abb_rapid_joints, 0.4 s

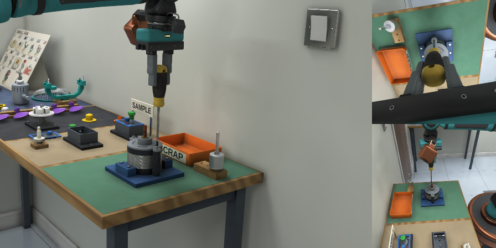R joints 14 1 83 0 95 -90, 648 -155 255, 0 0 -100, -97 24 0, 31. Camera -278 -803 442, 83 51 -25, 53 -85 4
MoveAbsJ [14.2,0.9,83.2,-0.4,95.4,-90.2], vmax, fine, tool0;
g_MoveTo 31.3;

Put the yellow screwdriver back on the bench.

MoveAbsJ [14.1,-0.7,81.7,2.8,97.0,-68.2], vmax, fine, tool0;
g_MoveTo 22.5;
